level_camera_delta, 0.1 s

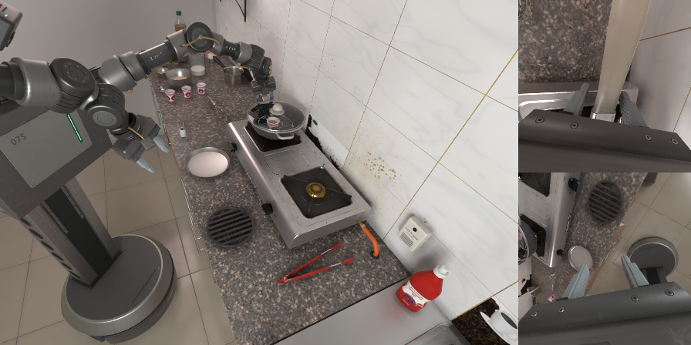R -254 518 564, 26 93 26, -41 35 -84, 59. L 71 695 1210, 16 97 18, 95 -20 22, 55. Camera 866, 4 70 71, 100 -6 0

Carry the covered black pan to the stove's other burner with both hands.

R500500500 L500500500500500500460
